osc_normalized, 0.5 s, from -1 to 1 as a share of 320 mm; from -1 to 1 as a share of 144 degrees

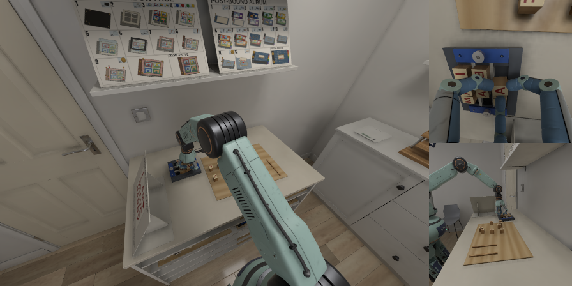R 620 101 54, 11 1 -99, -85 51 -9, 25, tips 0 -21 132, 17 10 132, -18 10 132. Base. Camera 47 177 722, 70 -29 -65, -39 -92 0

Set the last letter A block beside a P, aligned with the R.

[0.002, 0.000, -0.022, 0.000, 0.026, 0.000, 0.86, 0.000, 0.000, 0.000, 0.000, 0.000, 0.000, 0.000, 0.000, 0.000, 0.000, 0.000, 0.000]
